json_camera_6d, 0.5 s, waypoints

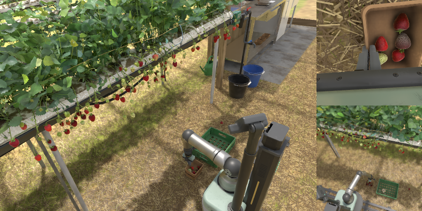R 299 559 2041, 15 84 52, 74 25 -62, 2. Camera 1781, -8 -80 -59
{"arm": {"position": [0.299, 0.559, 2.041], "rotation": [0.654, -0.484, 0.581, 0.740, 0.254, -0.623], "gripper": 0.002}}

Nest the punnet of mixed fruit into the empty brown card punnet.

{"arm": {"position": [0.299, 0.562, 2.043], "rotation": [0.655, -0.481, 0.583, 0.740, 0.251, -0.624], "gripper": 0.004}}
